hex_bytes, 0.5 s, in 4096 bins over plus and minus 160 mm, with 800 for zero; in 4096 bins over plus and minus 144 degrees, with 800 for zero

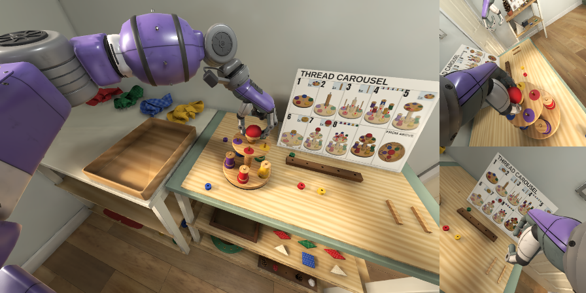R 466 204 199, 0 100 0, 17 0 99, 12, tips 17 28 106, 18 66 108, 6 43 74, -10 40 66. L 96 254 331, 1 100 -1, -98 1 19, 39, tips 14 -19 124, 24 -73 125, 6 -73 125, -10 -43 55. Base. Head 20 43. Camera 436, 0 68 73, 100 0 0

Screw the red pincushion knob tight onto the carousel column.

800800800800800800DED8008008008008008008008008008008008008088128027FB801B61BFD800800800800800800800800800800800800800800800800800
